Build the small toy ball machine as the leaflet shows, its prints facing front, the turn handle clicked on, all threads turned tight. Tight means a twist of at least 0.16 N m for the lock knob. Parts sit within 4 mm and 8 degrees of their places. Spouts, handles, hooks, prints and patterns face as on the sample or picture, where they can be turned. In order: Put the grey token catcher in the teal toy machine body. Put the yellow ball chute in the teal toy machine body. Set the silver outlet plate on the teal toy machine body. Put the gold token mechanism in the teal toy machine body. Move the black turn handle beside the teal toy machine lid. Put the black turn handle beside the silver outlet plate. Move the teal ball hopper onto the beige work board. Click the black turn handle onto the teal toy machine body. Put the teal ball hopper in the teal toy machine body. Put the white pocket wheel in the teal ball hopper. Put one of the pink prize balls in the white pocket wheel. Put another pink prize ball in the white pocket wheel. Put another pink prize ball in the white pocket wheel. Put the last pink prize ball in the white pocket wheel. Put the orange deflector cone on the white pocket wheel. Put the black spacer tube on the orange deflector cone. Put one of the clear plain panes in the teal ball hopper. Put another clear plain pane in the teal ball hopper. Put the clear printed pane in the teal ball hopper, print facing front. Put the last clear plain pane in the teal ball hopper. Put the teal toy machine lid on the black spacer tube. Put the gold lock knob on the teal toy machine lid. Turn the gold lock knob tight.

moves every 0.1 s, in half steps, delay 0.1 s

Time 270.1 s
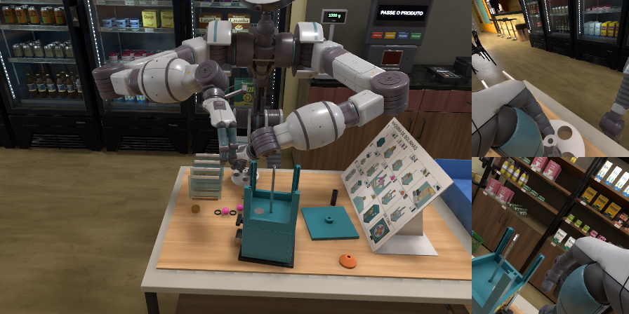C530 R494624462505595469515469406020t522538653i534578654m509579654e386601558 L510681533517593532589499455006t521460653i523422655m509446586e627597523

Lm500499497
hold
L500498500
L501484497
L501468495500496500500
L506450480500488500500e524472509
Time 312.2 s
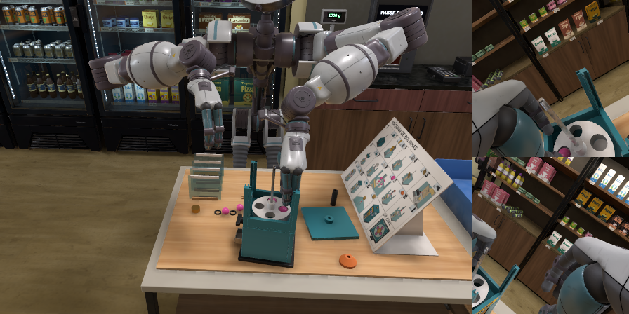C530 R484609456505595469515469406020t522538653i534578654m509579654e384594560 L536641441495600493499507600017t522468653i523416655m508446593e629549531

R465546477500482500500 L501430509498492501500t500506500i500495499e504460518
R459556471499478498500 L498426524499486503500e506456522
R451566466499476498500 L498450555501478506500i499497500e509460523
R448572464500474500500 L495488585504470507500e506470517
R448574461500472500500 L481522596504466507500e488482503
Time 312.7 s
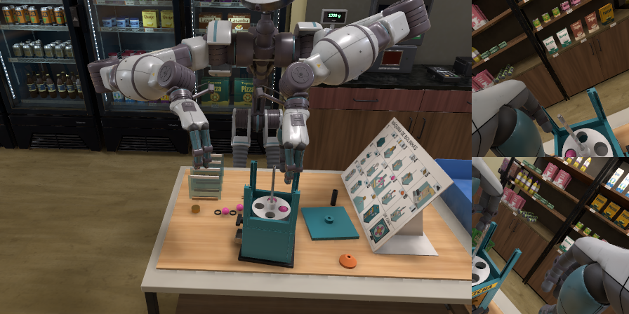C530 R473625448510595471534469411020t522538653i534578654m509579654e378600568 L535626451492599492484507598025t521473653i522411655m508446593e631540537

R451570462499472498500 L461538589502464508500e466494486
R453562465499476498500 L443550579502466508500e441502473
R459554471501480497500 L433556571501466506500
R471538480500486500500 L431558568501466506500
R480526486500490500500 L431558563500466507500
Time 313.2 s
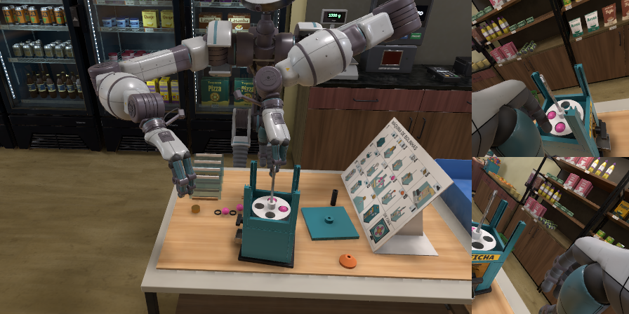C530 R463639441517595474550469419020t522538653i534578654m509579654e377603570 L523637469488599489457504590025t521474653i522411655m508446593e622540532

R491512494 L431564560500466507500e405532459
L435570556500466507500e400536462
L440576551498466508500e417568459
Re500498500 L450584545497466507500e444620454
L465588531499474505500e464632461
